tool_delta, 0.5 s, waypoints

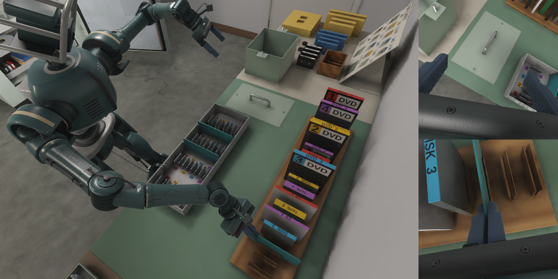R 88 829 237, 54 76 -35, -55 0 -83, 3. L 0 599 960, 68 71 -17, -24 0 -97, 110. Base. Camera 892, -6 79 61, 100 7 0

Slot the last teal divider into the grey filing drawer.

R505494452501499499497 L500501501 B500500500
